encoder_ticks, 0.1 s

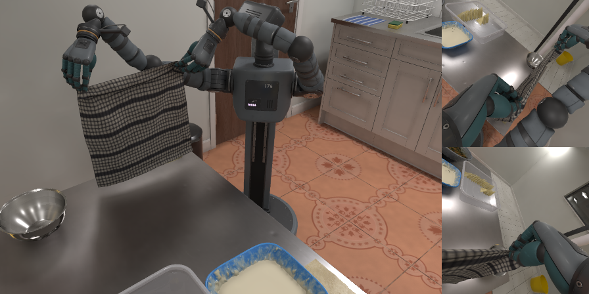R joints 120 51 -33 37 48 -101 -40, 465 -512 419, 24 -16 -96, 96 18 21, 0, tips 14 39 125, 19 51 126, 4 51 126, -12 47 122, -28 50 109. L joints 135 -11 -66 83 97 -77 140, 238 -278 417, -18 -79 -59, -93 -6 37, 0, tips 14 -44 124, 24 -53 127, 4 -53 127, -13 -47 122, -28 -49 109. Torso joints 560. Camera 1356 23 832, -83 -12 -55, -14 99 -1
3408,2633,1673,2471,2597,893,1597,0,14,39,125,19,51,126,4,51,126,-12,47,122,-28,50,109,3588,1922,1301,2994,3147,1176,3638,0,14,-44,124,24,-53,127,4,-53,127,-13,-47,122,-28,-49,109,560

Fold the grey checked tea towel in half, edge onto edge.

3406,2633,1673,2470,2597,896,1595,0,18,65,114,19,36,120,5,43,122,-12,47,122,-28,49,109,3587,1925,1300,2999,3146,1177,3639,0,18,-67,114,20,-36,119,5,-44,122,-13,-47,122,-28,-49,109,560
